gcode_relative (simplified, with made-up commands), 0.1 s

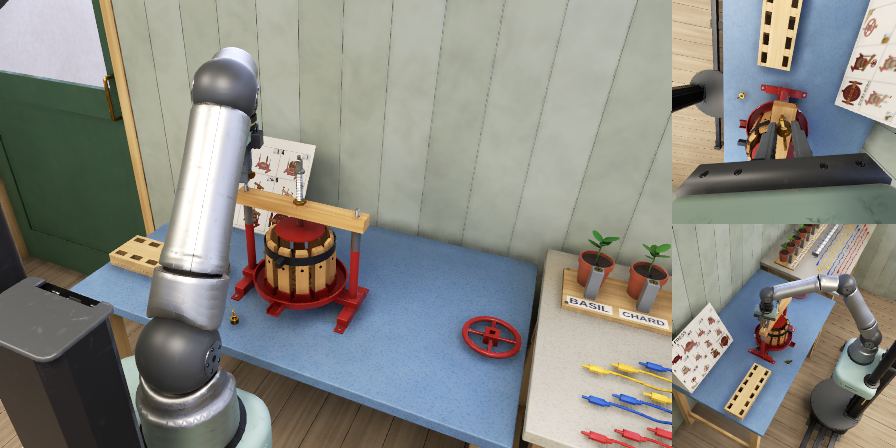R 570 229 315, 0 0 -100, 96 26 0, 20. Base. Camera -347 -399 832, 79 34 -51, 40 -92 2

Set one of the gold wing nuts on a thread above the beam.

G91 G1 X-0.1 Y-0.1 Z-0.6 A0.0 B0.0 C0.0 S0.0
